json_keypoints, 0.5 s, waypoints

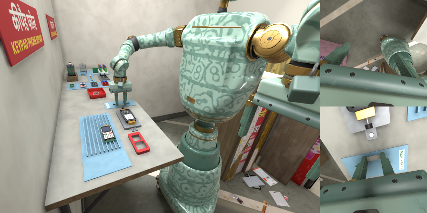R 427 -246 15, 0 0 -100, 100 -5 0, 32. L 341 427 198, 0 0 -100, 0 -100 0, 110. Base. Camera 650 499 373, -49 -76 -43, -86 51 8
{"right": {"points": [427.5, -245.8, 134.8, 401.4, -244.9, 14.8, 453.3, -247.6, 14.7]}, "left": {"points": [341.6, 426.6, 317.7, 341.4, 361.6, 197.8, 341.5, 491.6, 197.7]}, "base": [0.0, 0.0, 0.000]}

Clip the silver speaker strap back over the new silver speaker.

{"right": {"points": [427.6, -245.5, 140.2, 403.1, -244.5, 20.2, 452.0, -247.1, 20.2]}, "left": {"points": [341.4, 427.1, 317.6, 341.4, 362.0, 197.7, 341.4, 492.0, 197.6]}, "base": [0.0, -0.1, 0.000]}
